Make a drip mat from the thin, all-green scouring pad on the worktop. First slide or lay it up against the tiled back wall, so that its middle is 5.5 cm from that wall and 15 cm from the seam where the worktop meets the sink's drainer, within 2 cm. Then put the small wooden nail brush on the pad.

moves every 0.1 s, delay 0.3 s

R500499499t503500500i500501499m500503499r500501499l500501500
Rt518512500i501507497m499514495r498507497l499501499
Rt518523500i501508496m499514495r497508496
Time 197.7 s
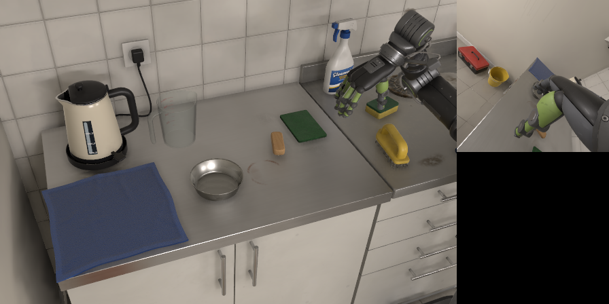C539 R577671500500600500406500467083t516498613i525600610m507602614r489602610l471598591e630681554

R501500499t518527500i501511495m499514494r497510495
Rt516522499i501510495m500513493r498509495
Rt513529493i501510494m500513493r499511493
Rt508535486i501507495m500509494
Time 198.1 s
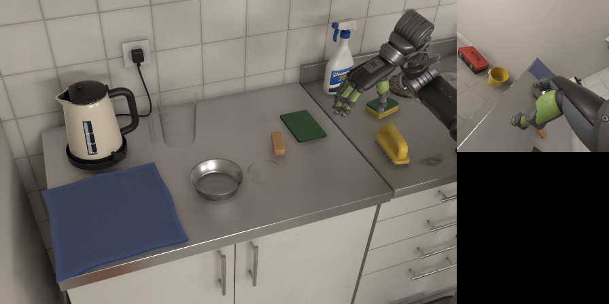C539 R577670500500600500406500467079t534517614i526608606m506616609r486609606l470596592e630681554

Rt505534484i500505496r500505496
Rt501530482i500504497
Rt497526480i500504497
Rt494523480
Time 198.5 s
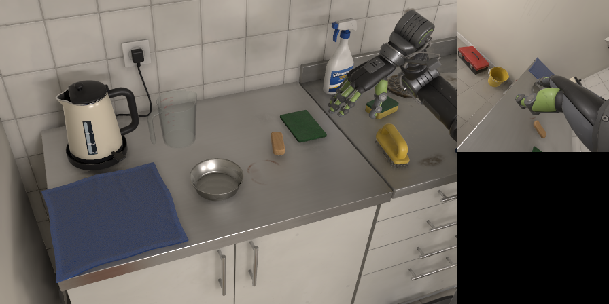C539 R577670500500600500406500467053t548553603i527616601m506629602r485620600l470596592e630681554

Rt495515486
hold
hold
hold
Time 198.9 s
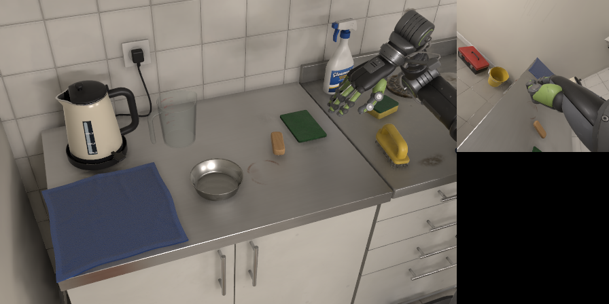C539 R577670500500600500406500467026t545581581i527618600m506629601r485621599l468598590e630681554

hold
R501499498
hold
hold
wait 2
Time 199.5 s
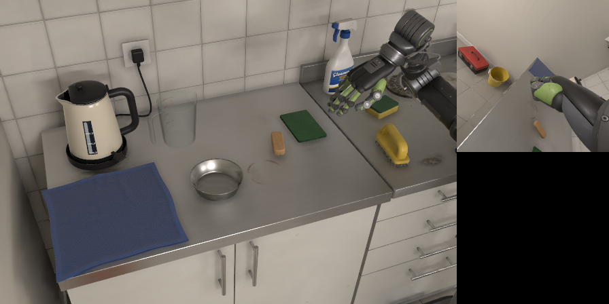C539 R577670500500600500406500467024t544584579i527619600m506629601r485621599l467598590e630681554

R498499498499501501500
R494499497498502502500
R489498496495505504500
R484497495492507506500
R479495494489509509500
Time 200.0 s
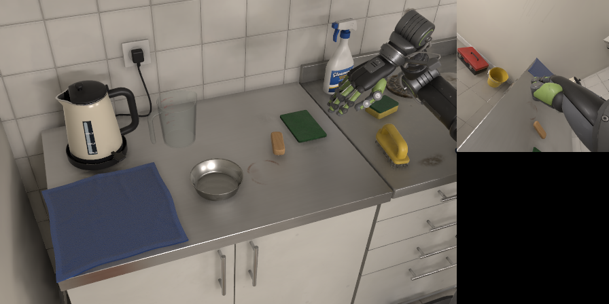C539 R576670499499600499405499468024t544584579i527619600m506629601r485621599l467598590e630681554

R474493494487511511500
R470490494484512513500
R467486496481513515500
R464482499480514518500
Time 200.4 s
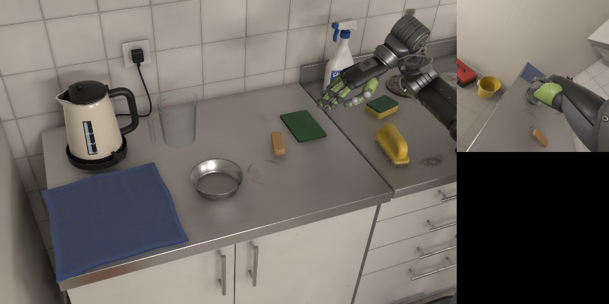C539 R568669497489598487403486479024t543584579i527619600m506629601r485621599l467598590e630682554

R462478503478514521500
R463474507477513523500
R467471510477511525500
R473469510479507527500l503500500
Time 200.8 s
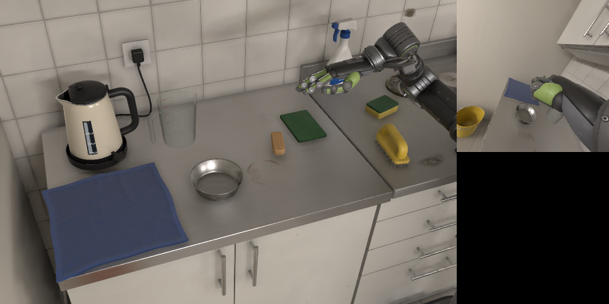C539 R551661496459584464409459508024t544584579i527619599m506629601r485621599l467598590e631687555

R481468508480503528500
R490470505482498528500l503500500e511511505
R500474500486493528500e516507506
R508481495490489527500e516507505
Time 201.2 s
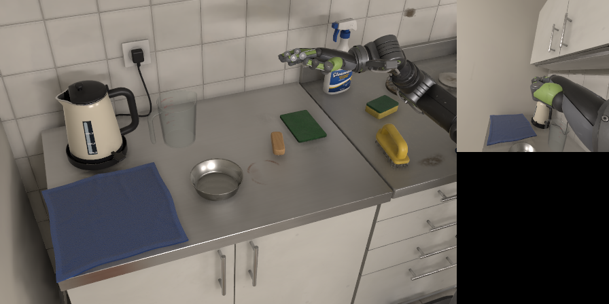C539 R539649500432555451428438531024t544584579i527619599m506629601r485621599l467599590e632691555

R511490499496487524500e517510505
R506503515505491520500e518511504
R498518534514498515500l503501500e521510504
R494535544520502510500l503501500e524507504
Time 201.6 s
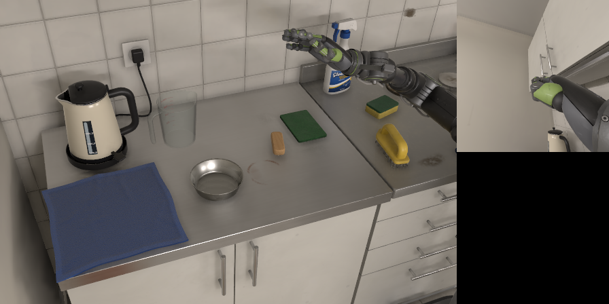C539 R540639499426514434453419536024t544584579i527619599m506629601r485621599l467598590e639696558

R495548546524502504500l503500500e524506503
R498560544528501497500e523505502
R502570544530501490500e524500502
R507576547529502484500e524498501
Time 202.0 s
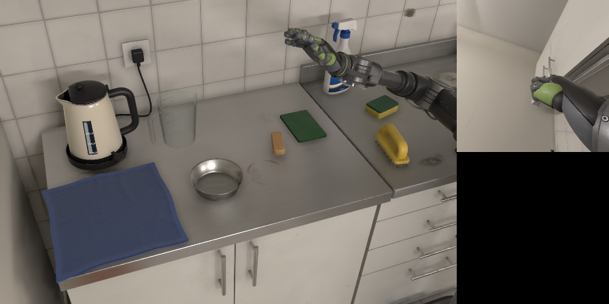C539 R539649514424516437467407517024t544584579i527619599m506629601r485621599l467598590e646699559

R513580551528502479500e523497500
R521578554525503475500e520494500
R528575556523504473500e519492500
R535567556520505472500e518493499
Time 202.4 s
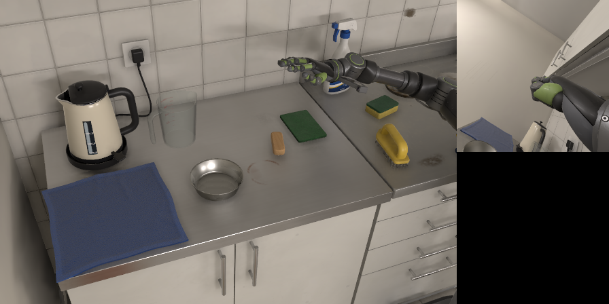C539 R540680534429551452452415480024t544584579i527619599m506629601r485621599l467598590e656700559

R539558553517505472500e514491499
R541549549514506474500e512491499
R540539543512506477500e510492499
R537529537509506480500e507495499
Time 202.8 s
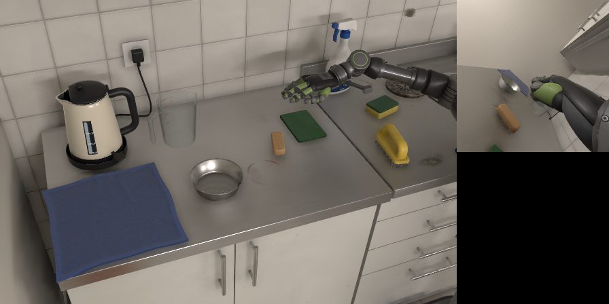C539 R554711558454586476423448463024t544584579i527619599m506629601r485621599l467598590e664698559

R532521528507505483500e505497499
R524514520505504488500
R515509512504503492500
hold
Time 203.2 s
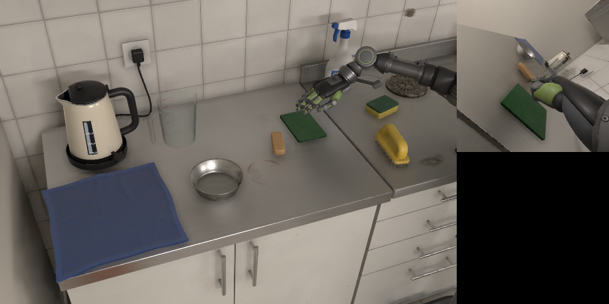C539 R572728578485599494408484465024t544584579i527619599m506629601r485621599l467598590e670695558

hold
R499499498
hold
R500499499l503500500
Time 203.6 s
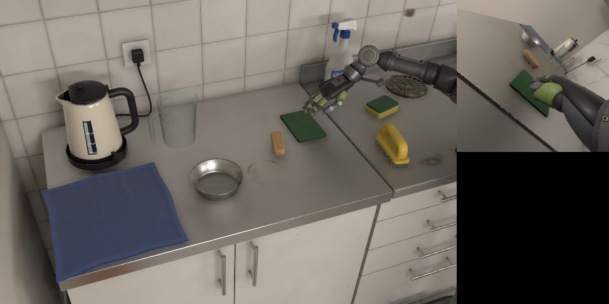C539 R577730581492600497406491467024t544584579i527619599m506629601r485621599l467598590e671694558

hold
Rl503500500
R499499499
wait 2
R500508498
R500518498l503501500
R500522499l503501500
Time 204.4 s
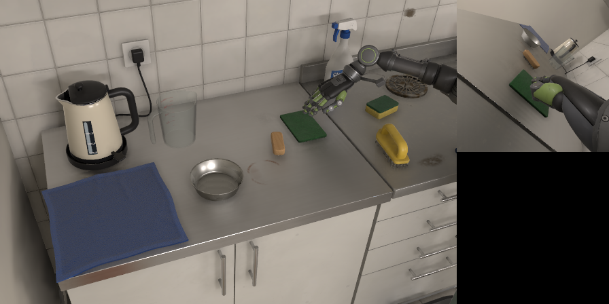C539 R576730581492600497406491467024t544584579i527619599m506629601r485621599l467598590e671693558

R499520499
R500515499
R500509499
R500504499
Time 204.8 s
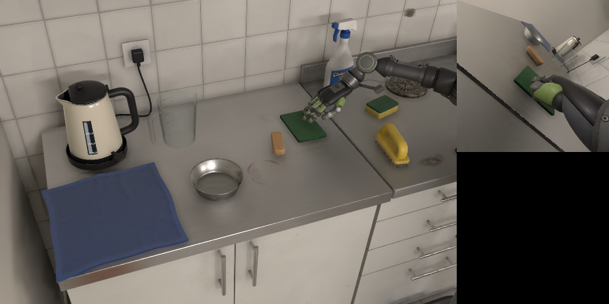C539 R576737581492600497406491467024t544584579i527619599m506629601r485621599l467598590e671695558

hold
Rl503500500
hold
Rl503500500
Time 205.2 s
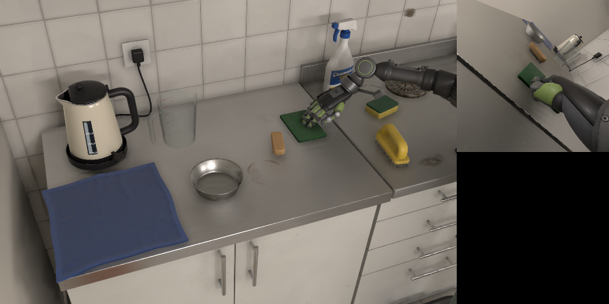C539 R576741581492600497406491467024t544584579i527619599m506629601r485621599l467599590e671696558

hold
R500500499
R498501500500503500500
R497501501500507500500
R495501502500511499500
R493500503500515499500
R490500504500517500500
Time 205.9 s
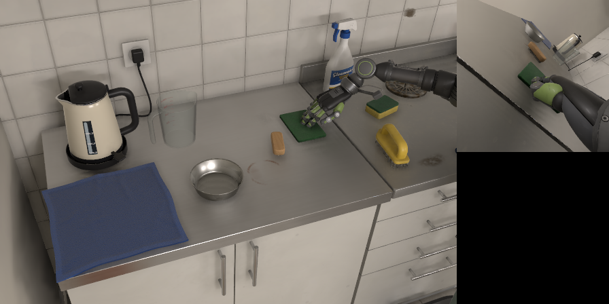C539 R576741581491600497405491470024t544584579i527619599m506629601r485621599l467598590e671696558

R488501505500519500500
R486501505501520500500
R485501504501520500500
R485500504500520500500
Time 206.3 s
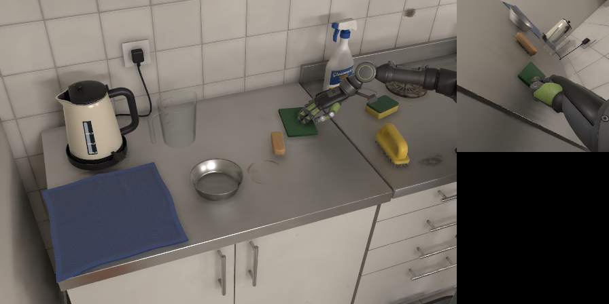C539 R573741583491600499401491491024t544584579i527619599m506630601r485621599l467598590e672693558

R484501505500520500500
R483501505500520500500
R482501505500520500500
R481501506500520500500
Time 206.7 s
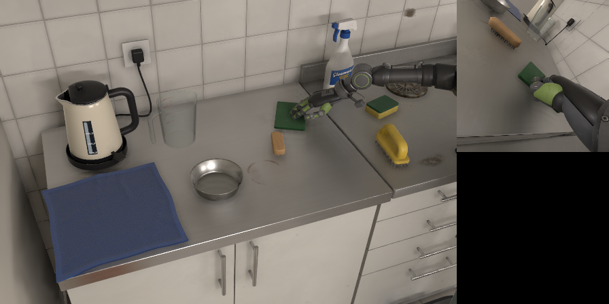C539 R566742586491600502403491523024t544584579i527619599m506630601r485621599l467598590e668685559

R480501507500520501500
R479501508500520501500l503500500
R478502509501520501500
R477501509501520501500l503500500
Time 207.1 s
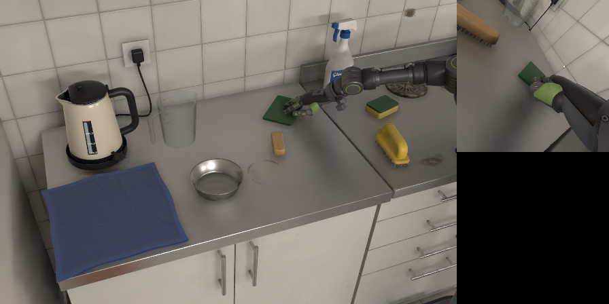C539 R558742589491599505414489549024t544584579i527619599m506630601r485621599l467598590e660682559

R477501510501520501500
R477501511501520501500
R477502512502520501500
R475502512502520501500
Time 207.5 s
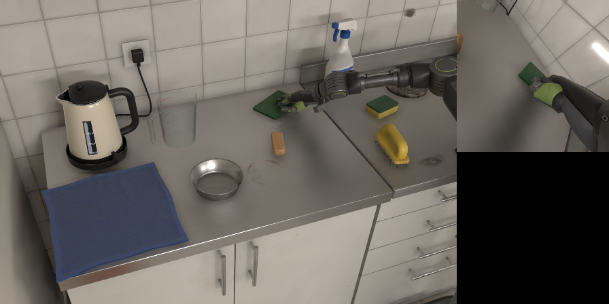C539 R549742593491599509431487571024t544584579i527619599m506630601r485621599l467599590e648685559

R475501513502520501500
R478501512502517501500
R483501510502514501500
R489501507502510501500
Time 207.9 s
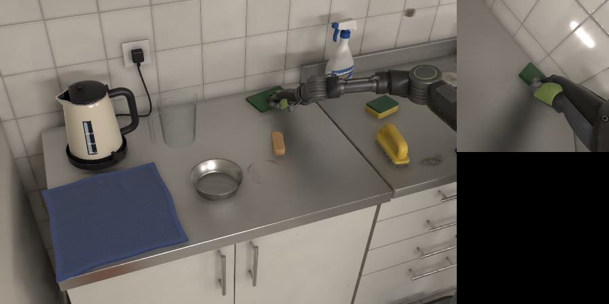C539 R539743599493599514455484588024t544584579i527619599m506630601r485621599l467598590e632691555

R493500504501506501500
R496500502
R499499500500501500500
hold
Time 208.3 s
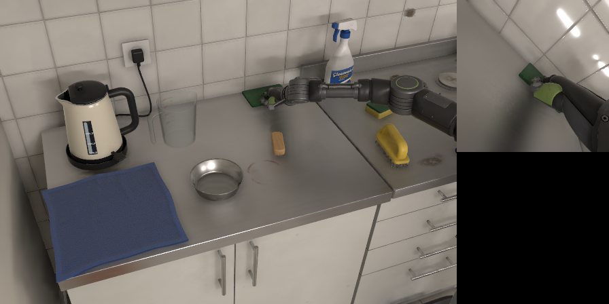C539 R533743602494598518469481593024t544584579i527619599m506630601r485621599l467598590e621695550

R501500499
R501498499500500500500
R501491499
R501483499499499500500
R504474497499494501500
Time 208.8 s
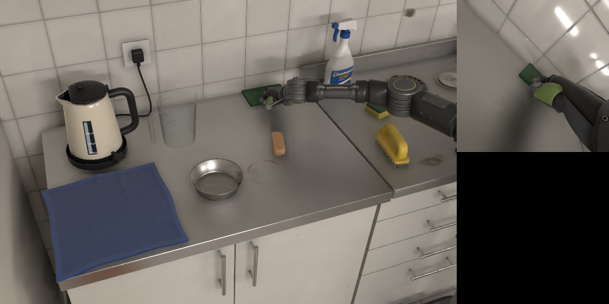C539 R533743603494598518470481593024t544584579i527619599m506630601r485621599l467598590e620695549

R507468494499488501500l503500500
R510469488498482502500
R512472481497477502500l503500500
R512478472497474502500
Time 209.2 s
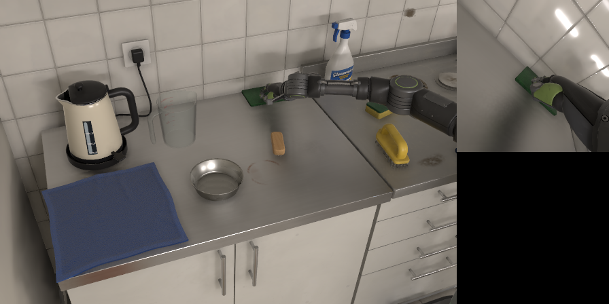C539 R534736602493598517465481592024t544584579i527619599m506629601r485621599l467598590e626692552

R510482463496474502500
R507487453496474501500
R505491446496475501500
R503496442496475501500
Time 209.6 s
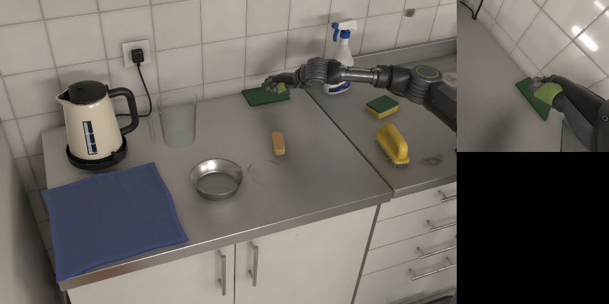C539 R537726595486598511441483579024t544584579i527619599m506629601r485621599l467599590e638689557

R502499440496475500500e511496501
R501501441496475500500
R500503444495475500500
R499504455495476499500
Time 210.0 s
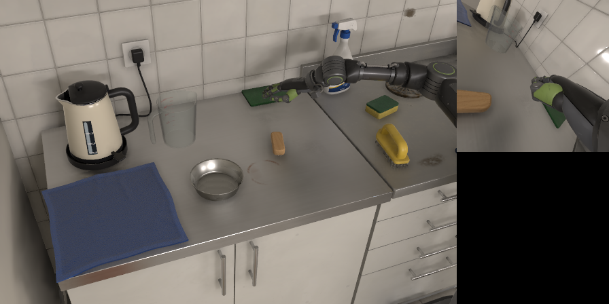C539 R540722571482598499415485550024t544584579i527619599m506629601r485621599l467598590e649687560

R500505469496478499500
R500504484497482499500
R500502494498488500500
R500501499498494500500l503501500
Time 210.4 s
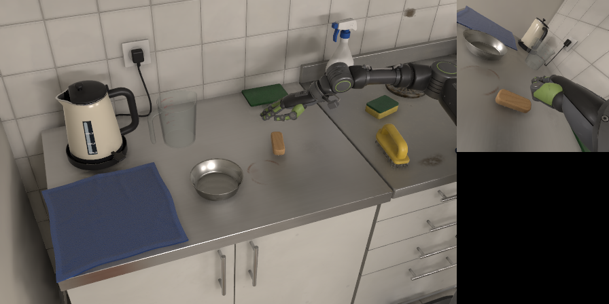C539 R540723552484598489404487523024t544584579i527619599m506629601r485621599l467598590e650688560

R501500499499498500500l503501500
Rl503500500
R500499499
Rt503492510i500495504m500492506r501495504l503499501
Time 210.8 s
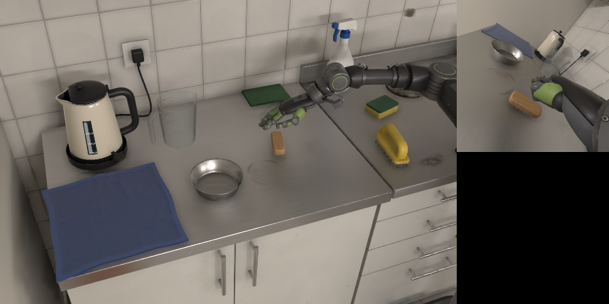C539 R540725548487598483401488504024t544584579i527619599m506629601r485621599l467599590e648689560

Rt509475522i500494504m501488507
Rt508470524m501488507r501495504
Rt503467521m500491505l503501500
Rt496472515m500495503
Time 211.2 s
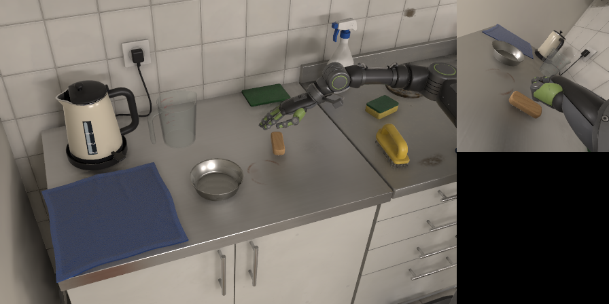C539 R540724548487598483401488504024t544583580i527618600m506628602r485620599l467599590e648689560

Rt491481510
Rt488490506
Rt487496503
Rt487499502l503500500
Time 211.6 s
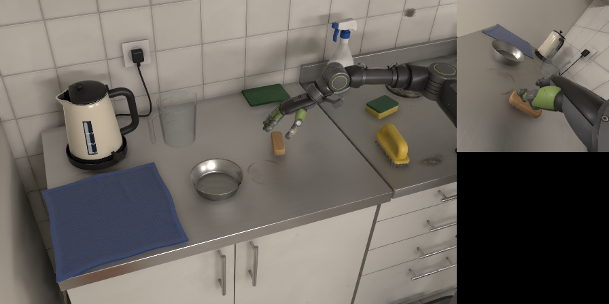C539 R540724548487598483401488504053t549544609i526612604m506614610r486615603l467597591e648689560

Rt487500501
Rt487501500
Rt487501500l502499501
Rt489501500
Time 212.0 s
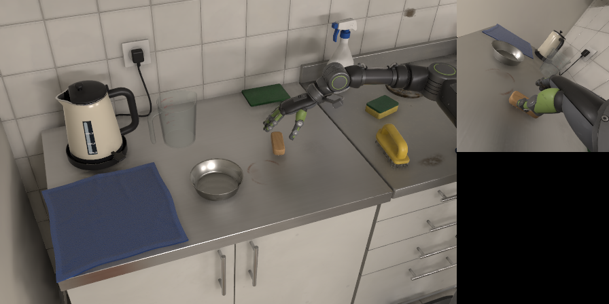C539 R540724548487598483401488504058t533538614i526612604m506614611r486615603l469597591e648689560

Rl501500500
hold
R501500499
hold
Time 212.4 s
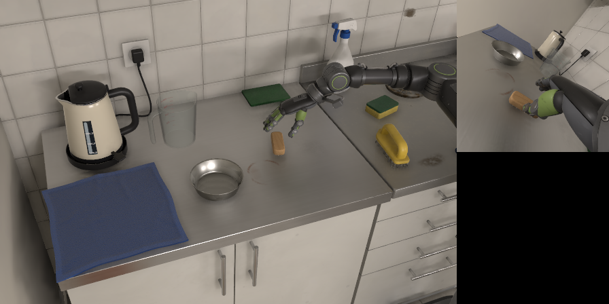C539 R540724548487598483401488504057t518539614i526612604m506614611r486615603l471597591e648689560

hold
hold
R501507500
R501516500
R501522499
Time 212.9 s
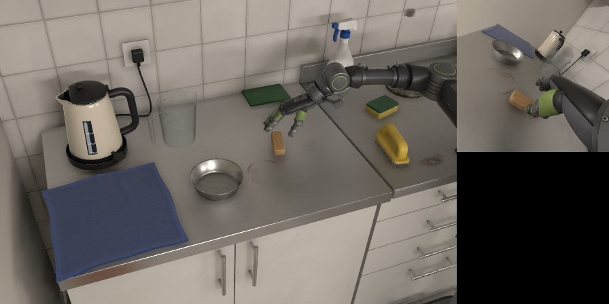C539 R540725548487598483401488504057t516539614i526612604m506614611r486615603l471596592e648689560

R500522499
R500518499
R500512499
R501505499
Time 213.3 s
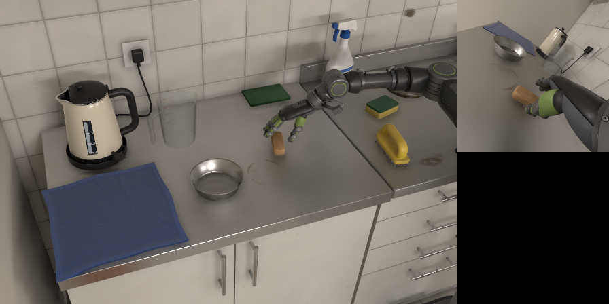C539 R540733548487598483401488504057t516539614i526612604m506614611r486615603l471596592e649689560

R501501499
hold
hold
Rt504519493i499490505m500488504r502491505
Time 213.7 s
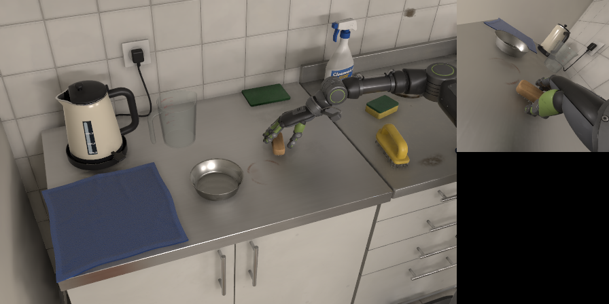C539 R540736548487598483401488504057t516539614i526612604m506614611r486615603l471596592e649689560

Rt506528488m500485505
Rt506525488i500490505m500486504r502490505
Rt505519488i500490503m500491501r501490504
Rt504521486i500490504m501491501r502490504
Rt504523484i500491503m501489501r502490504
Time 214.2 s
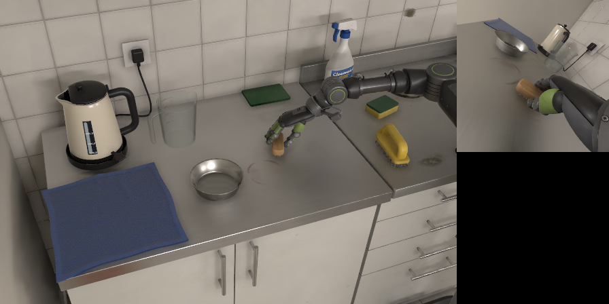C539 R540736548487598483401488504033t520555609i526605608m506603615r488609607l471596592e649689560

Rt502524484m501486501r502493502
Rt501524484m501485501r502492503
Rm501486501r502494502
Rt501524483i501493503
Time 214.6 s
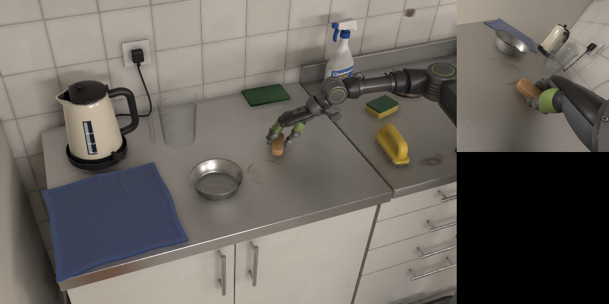C539 R540736548487598483401488504031t521555609i526604608m506600615r489604609l471596592e649689560

hold
Rt507523484r500495502
R500500500r499491503
R500494501500501500500r499488504
R500486503500503500500t503523484r499487504
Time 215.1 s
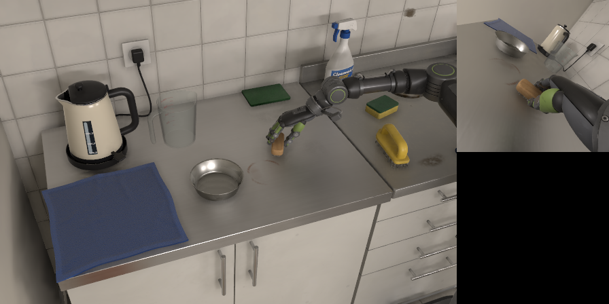C539 R540736548487598483401488504031t518554610i525603609m506599615r489605609l471596592e649689560

R499479510500509500500t499524484m501490501r500491503
R499475519500515500500t496524483r502496501
R498477533500520500500
R497480546500522501500
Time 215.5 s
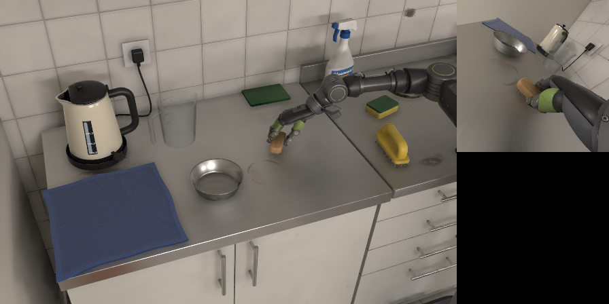C539 R540733549487598484401488506030t524554610i525604608m506597615r487598611l471596592e649689560

R496486553500521501500
R495490555501519501500
R495495555501518500500
R495499555501518500500
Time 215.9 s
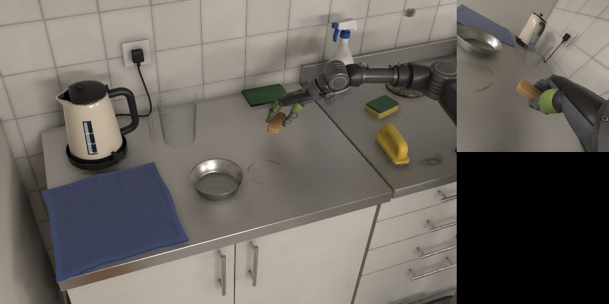C539 R539724562483598487406488532031t516553610i526602609m506599615r488603610l471596592e649688560

R495503555501519500500
R494506556501520501500
R494511553501520501500
R494514547501520501500
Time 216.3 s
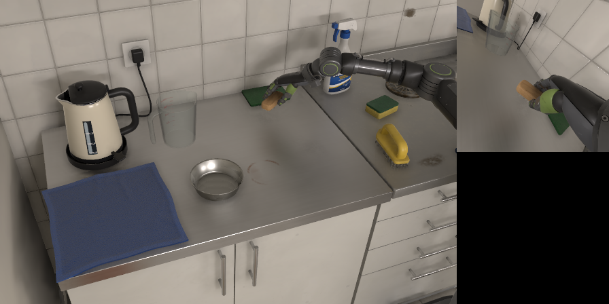C539 R537722589480598493420488558031t515553610i526602609m506599615r488603610l471596592e642689558

R495515534501519500500
R495514522502516500500
R497510510502510500500
R499506504501506500500
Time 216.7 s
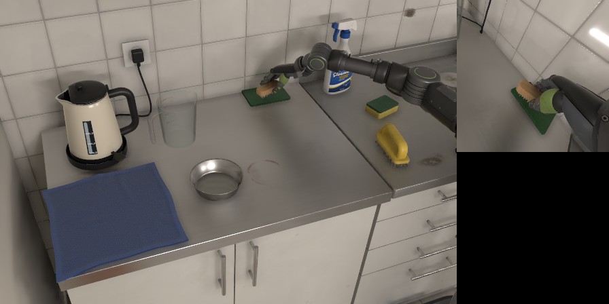C539 R535726608478598498437488577031t515553610i526602609m506599615r488603610l471596592e632690555

hold
hold
R501499499501500501500
hold
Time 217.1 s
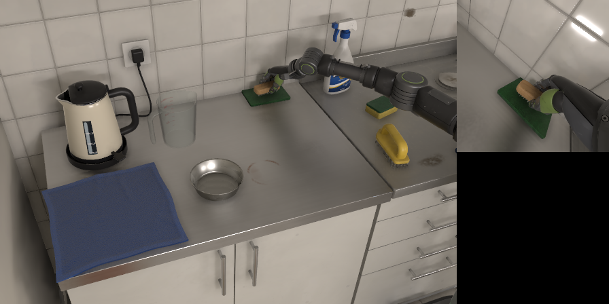C539 R533731615479598502451487586031t515553610i526602609m506599615r488603610l471596592e624692551

hold
hold
hold
R500498498
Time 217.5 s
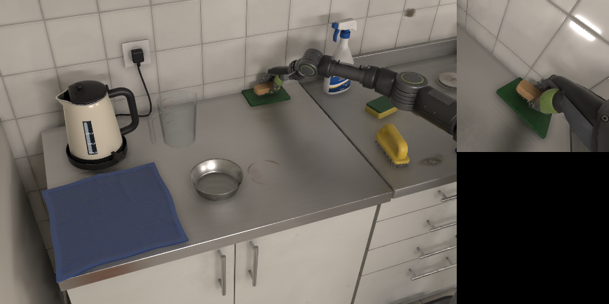C539 R533732615478597503451486586031t515553610i526602609m506599615r488603610l471596592e625692552

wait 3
R501500498
R501502498
R501504499
R501505499
R501505499
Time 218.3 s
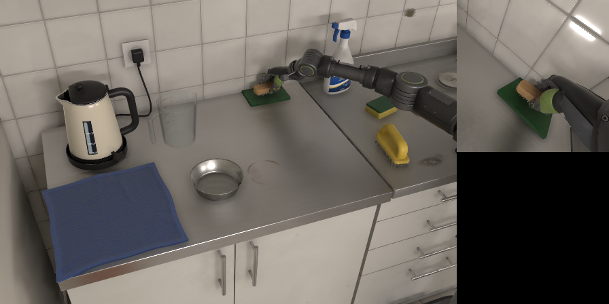C539 R533732615478597503451486586031t515553610i526602609m506599615r488603610l471596592e625692552

R501499499
hold
hold
R501499498
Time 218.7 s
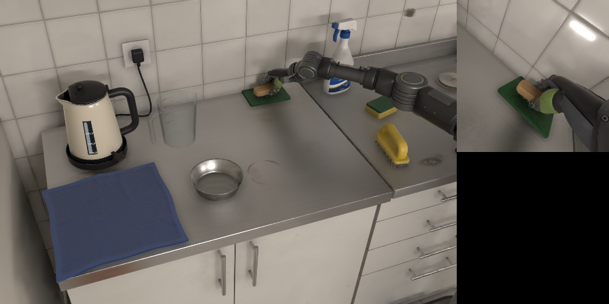C539 R533733615478597503451486586031t515554609i526603609m506599615r488603609l471596592e625692552

hold
hold
Rt508515492i501500500m501498501r500502499
Rt504475507i501507497m499514496r498507497
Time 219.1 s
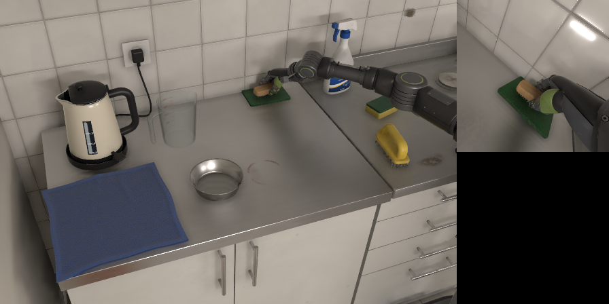C539 R533733615478597503451486586031t515554609i526603609m506599615r488603609l471596592e625692552

Rt506463507i501506497m499514495r496506497
Rt504459506i501506497m499514495r496506497
Rt497486502i500506497m500506498r499507496
Rt495510499i500504498m501500500r501505497
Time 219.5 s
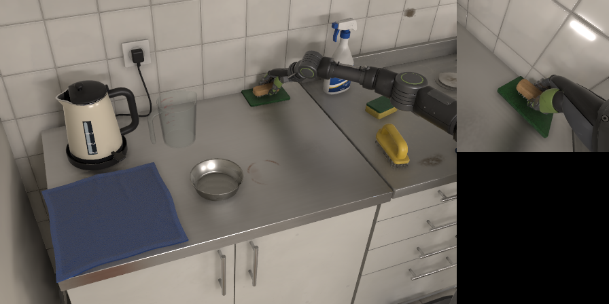C539 R533733615478597503451486586054t520538615i527608607m505609612r486609607l471596592e625692552

Rt495520497i499501499m501497501r502503498
Rt498517497
Rt500510498
Rt500505499
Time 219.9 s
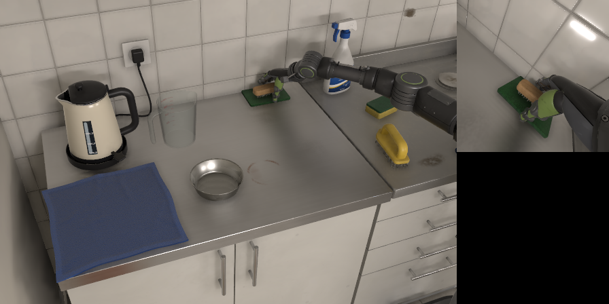C539 R533733615478597503451486586070t517527616i527613604m506614610r485614604l471596592e625692552

Rt500503499
hold
R501497499
R501490499
